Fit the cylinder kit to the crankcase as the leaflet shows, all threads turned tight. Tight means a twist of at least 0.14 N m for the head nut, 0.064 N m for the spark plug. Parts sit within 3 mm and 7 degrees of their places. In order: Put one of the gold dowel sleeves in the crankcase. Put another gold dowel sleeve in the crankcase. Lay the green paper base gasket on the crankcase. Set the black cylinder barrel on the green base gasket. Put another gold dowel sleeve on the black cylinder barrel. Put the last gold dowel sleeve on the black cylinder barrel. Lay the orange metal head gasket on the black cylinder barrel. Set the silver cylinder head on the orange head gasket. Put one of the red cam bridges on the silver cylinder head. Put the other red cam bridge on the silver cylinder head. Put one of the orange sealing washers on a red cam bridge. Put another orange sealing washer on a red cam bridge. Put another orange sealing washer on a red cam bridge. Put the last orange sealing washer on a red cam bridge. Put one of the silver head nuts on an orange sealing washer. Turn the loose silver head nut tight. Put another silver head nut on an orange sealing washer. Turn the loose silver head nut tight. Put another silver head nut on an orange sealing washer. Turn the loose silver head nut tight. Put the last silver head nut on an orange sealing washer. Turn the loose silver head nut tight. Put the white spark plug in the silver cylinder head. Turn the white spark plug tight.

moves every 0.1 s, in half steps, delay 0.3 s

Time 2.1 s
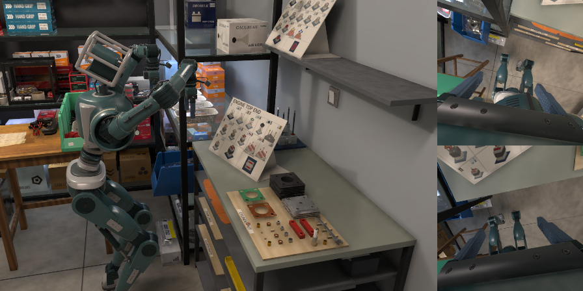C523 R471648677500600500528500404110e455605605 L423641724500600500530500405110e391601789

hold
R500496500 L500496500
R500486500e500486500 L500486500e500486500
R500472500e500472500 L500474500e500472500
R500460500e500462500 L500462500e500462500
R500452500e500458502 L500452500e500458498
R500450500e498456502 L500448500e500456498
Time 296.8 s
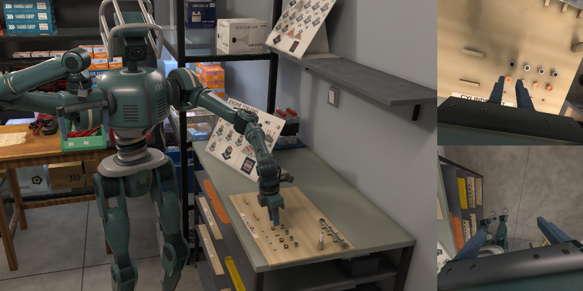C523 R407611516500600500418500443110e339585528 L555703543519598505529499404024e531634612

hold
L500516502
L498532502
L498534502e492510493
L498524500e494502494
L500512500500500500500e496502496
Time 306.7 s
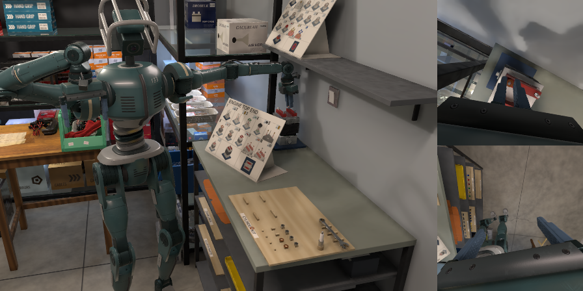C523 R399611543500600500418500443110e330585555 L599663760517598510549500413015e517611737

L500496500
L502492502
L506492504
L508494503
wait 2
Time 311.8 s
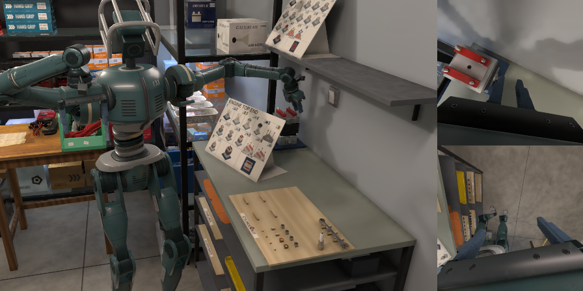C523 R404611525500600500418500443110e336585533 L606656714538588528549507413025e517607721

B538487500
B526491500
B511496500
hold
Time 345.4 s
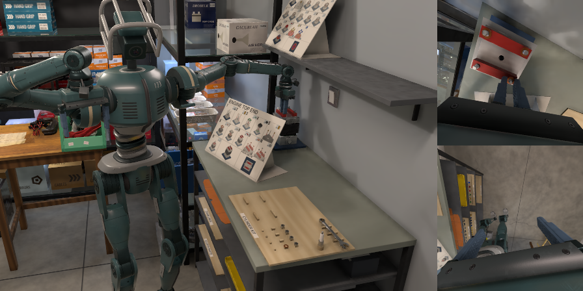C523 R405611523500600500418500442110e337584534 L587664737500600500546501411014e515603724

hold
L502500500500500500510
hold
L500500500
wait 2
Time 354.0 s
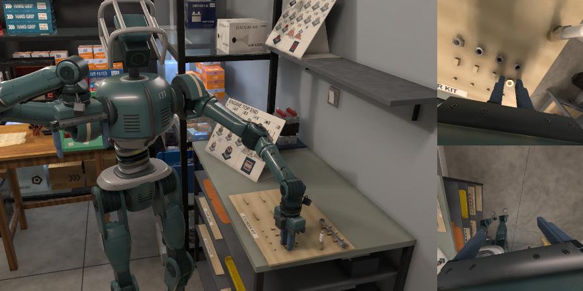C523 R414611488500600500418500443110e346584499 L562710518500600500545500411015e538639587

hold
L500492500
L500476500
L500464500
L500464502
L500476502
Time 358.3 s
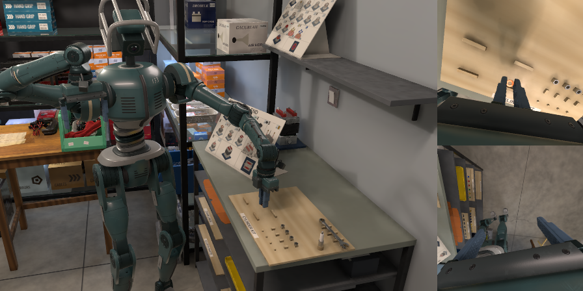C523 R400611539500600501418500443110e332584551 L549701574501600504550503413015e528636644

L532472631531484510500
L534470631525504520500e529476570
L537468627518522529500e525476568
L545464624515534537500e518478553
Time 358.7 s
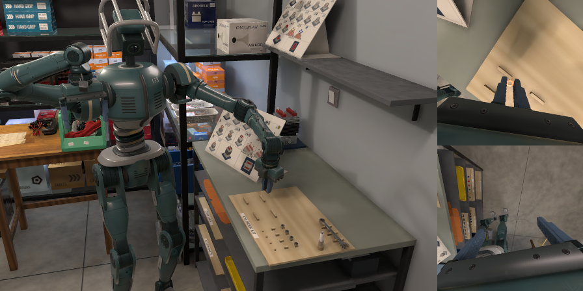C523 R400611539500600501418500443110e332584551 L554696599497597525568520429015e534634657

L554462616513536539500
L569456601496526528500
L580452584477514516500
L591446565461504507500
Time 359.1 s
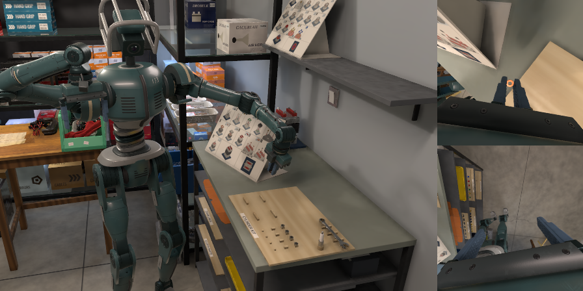C523 R400611539500600500418500443110e332584551 L563689626482590540548544424015e538629669

L594444553454498503500
L584444564460498497500
L564450589475500492500
L534460613495502490500
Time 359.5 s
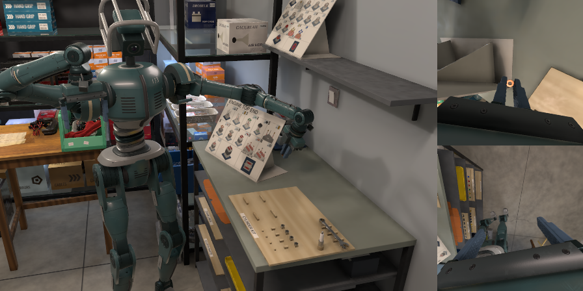C523 R400611539500600500418500443110e332584551 L581678643475594524536532412015e540623681

L507470629513502489500
L492478634519502489500
L486482633515502491500
L482484631506498494500
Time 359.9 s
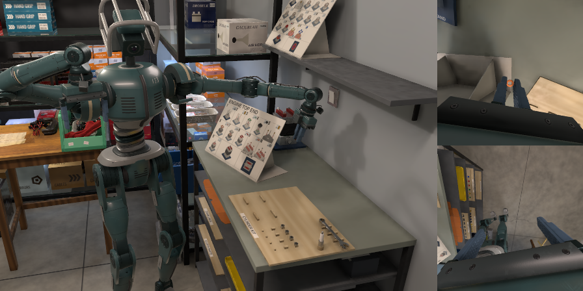C523 R400611539500600500418500443110e332584551 L592668664480597511537518409015e538618699

L480486631500494496500
L482490631496492498500
L482492629496492498500e449472572
L486494629496492496500
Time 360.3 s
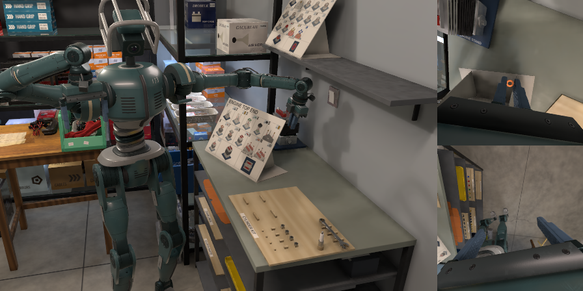C523 R400611539500600501418500443110e332584551 L588664692486597520539524411015e529612720

L490496630494494496500
L494498630491496491500
L499500626483498487500
L501502622481500485500
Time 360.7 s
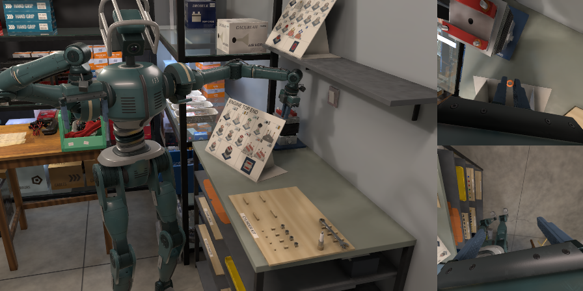C523 R400611539500600500418500443110e332584551 L584662720488598516544520413015e518606733

L504502613483502485500
L504502585489502489500
L502502556492500493500
L502502528
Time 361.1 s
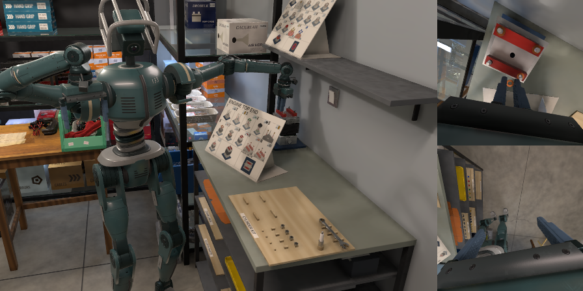C523 R400611539500600501418500443110e332584551 L583662747496600503546505411015e511605740

hold
hold
hold
hold
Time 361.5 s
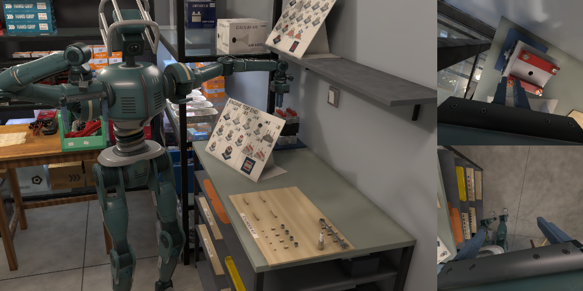C523 R400611539500600501418500443110e332584551 L584662758500600498546498411015e511606739

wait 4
L500500496
L501502492502500500500
L501502490
L501502490502502500500
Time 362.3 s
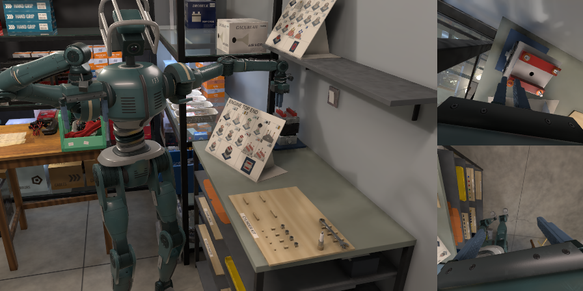C523 R400611539500600500418500443110e332584551 L584662758500600499546499411015e511606739

L501504492
L500504496
L500506498
L500508500
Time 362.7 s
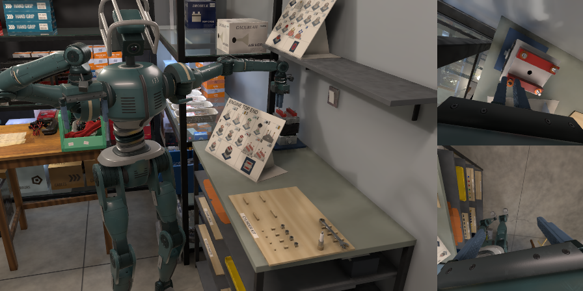C523 R400611539500600500418500443110e332584551 L584663755500600500545500411015e511605740

L500508500
L500508500
L500508500
hold
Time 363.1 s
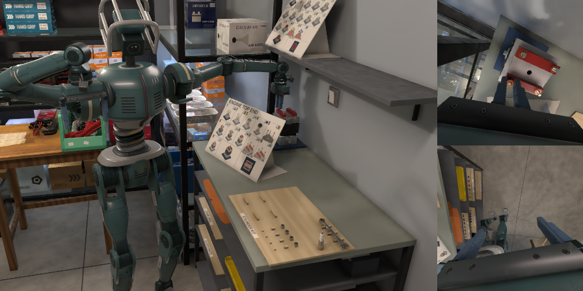C523 R400611539500600500418500443110e332584551 L584664755500600500545500411015e511606740

hold
hold
hold
hold
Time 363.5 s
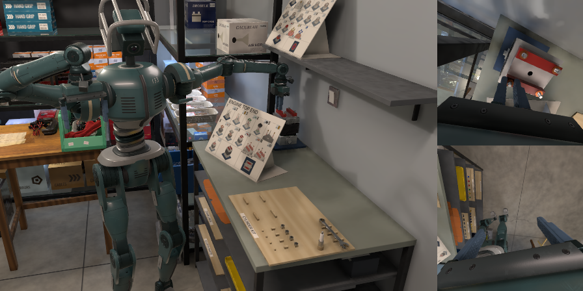C523 R400611539500600500418500443110e332584551 L584665755500600500545500411015e511606740

L502500498
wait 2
L502500498500500500500
L502500498500500500510
hold
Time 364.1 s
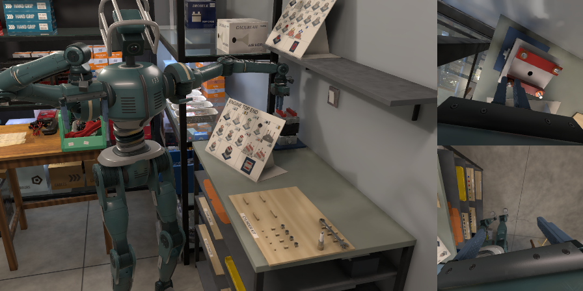C523 R400611539500600500418500443110e332584551 L584665755500600500545500411015e511606740

hold
L500500502
L496492500500500502500
L488476495500502506500
L473478484497506518500
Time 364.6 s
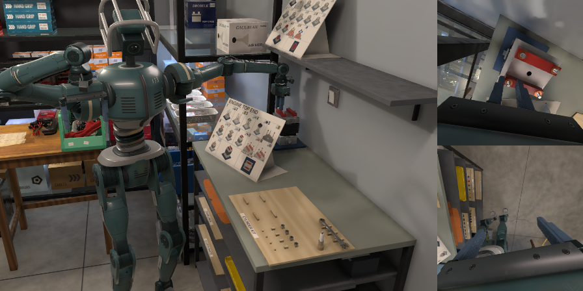C523 R400611539500600500418500443110e332584551 L584665755500600500545500411025e511606740

L448506466493514540500
L435528451490520555500
L434530443489522561500
L450520442492516548500
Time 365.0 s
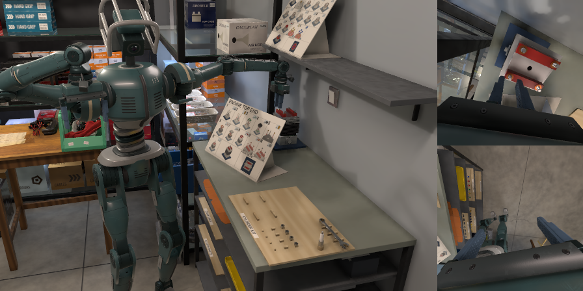C523 R400611539500600500418500443110e332584551 L580662753490599499542503409025e513605738

L478506444501504512500
L502492448510492479500
L517482453513484457500e442484554
L525478460512484453500
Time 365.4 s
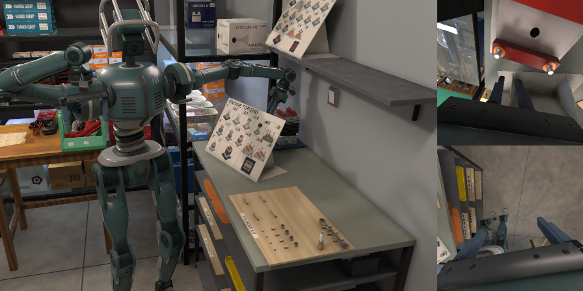C523 R400611539500600500418500443110e332584551 L569667742456590496528510405025e520608732

L526480470509488463500
L519486481506492478500
L509494491
L502498498
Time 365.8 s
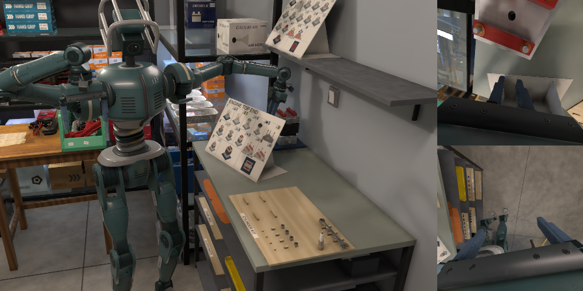C523 R400611539500600500418500443110e332584551 L572664731483598502540509409025e508604742

hold
L500500500500500498500
hold
hold
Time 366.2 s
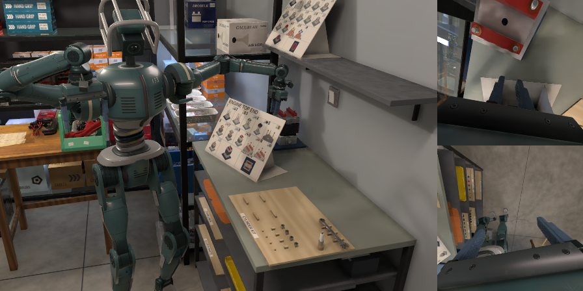C523 R400611539500600500418500443110e332584551 L574662729489599504542508410025e507604742

B503499500
B514495500
B529489501
B542484501
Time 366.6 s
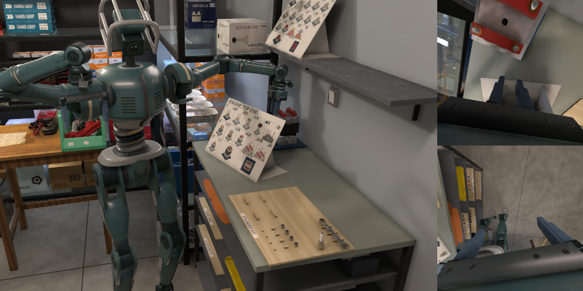C523 R400611539500600500418500443110e332584551 L574662729490599504543508410025e507604742

B548482501
B545483501
B536487502
B521492501
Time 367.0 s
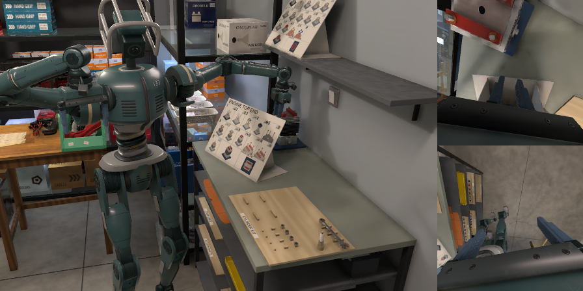C523 R405611522500600500418500443110e336584534 L578662713490599504543508410025e511604726

hold
L498500506
hold
hold
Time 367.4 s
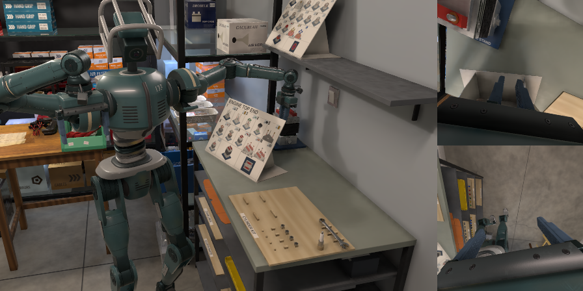C523 R408612511500600501418500442110e340584523 L581662702490599504543508410025e514604715

hold
hold
hold
hold
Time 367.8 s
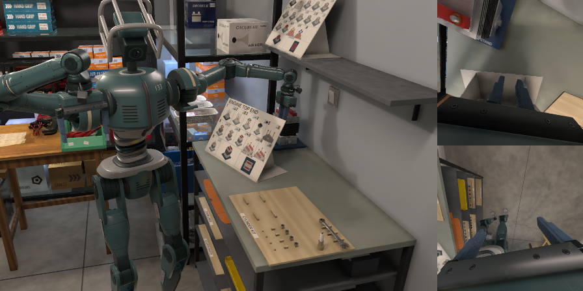C523 R408611512500600501418500442110e339584524 L581662703490599504543508410025e513604716

hold
L508502477
L518502449500502500500
L526504418500504502500
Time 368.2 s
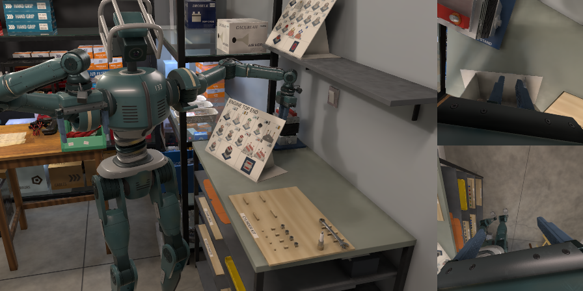C523 R408611512500600500418500442110e339584523 L581662703490599504543508410025e513604716

L530508398500506502500
L531510384500506502500
L529510378500506502500
L527510376500506502500
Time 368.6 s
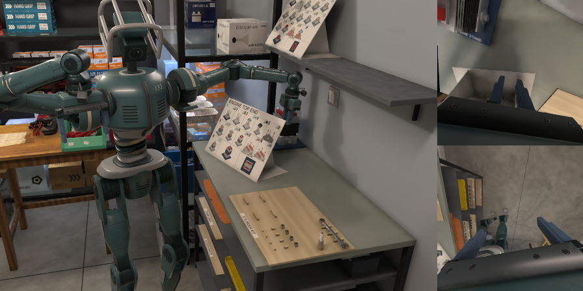C523 R408611512500600500418500442110e339584523 L586663687489599504540508409025e522606710

L521512375500506500500
L513514377498506500500
L503518376498506500500
L495520375
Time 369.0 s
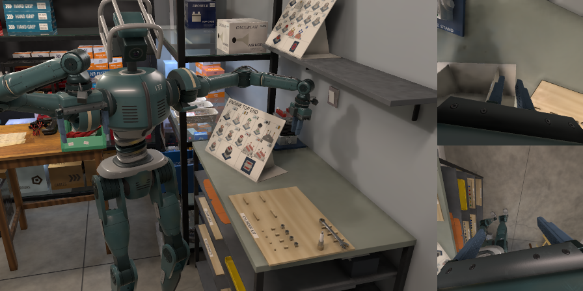C523 R408611512500600500418500442110e339584523 L591665664488599504537509407025e531609700

L487524377498502496500
L479526380498502494500
L471528382498502494500e520510441
L467530381496502494500
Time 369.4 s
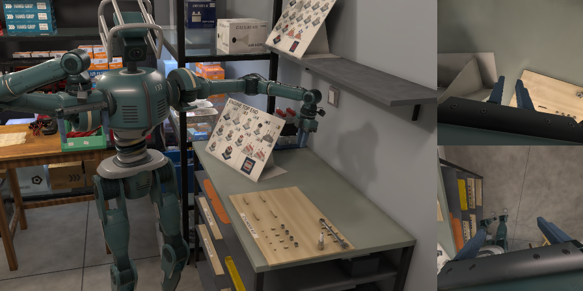C523 R408611512500600500418500442110e339584523 L591670634489599504534507406025e542616681

L467528381496502494500
L464532383498502496500
L463532383498502496500
L462532385498502496500
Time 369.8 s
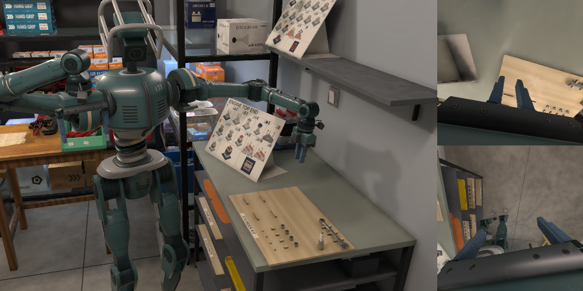C523 R408611512500600500418500442110e339584523 L586676611493600502533505406025e545618672

L460530385496502496500
L460532385496502496500
L462532385496502494500
L462532385
